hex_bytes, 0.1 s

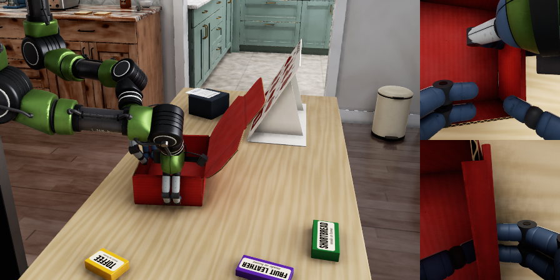R -88 583 943, 0 100 -2, -6 -2 -100, 4, tips 0 -10 126, 12 11 129, -12 11 129. L -156 506 992, 30 91 -28, -16 -24 -96, 24, tips 0 21 130, 12 -20 131, -12 -20 131. Base. Camera 600, 0 41 91, 100 0 0

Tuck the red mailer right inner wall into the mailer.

800800800800800800FFF8008008008008008008008008008178727EC7D981E804E0C8007ED800800812800800812800800800800
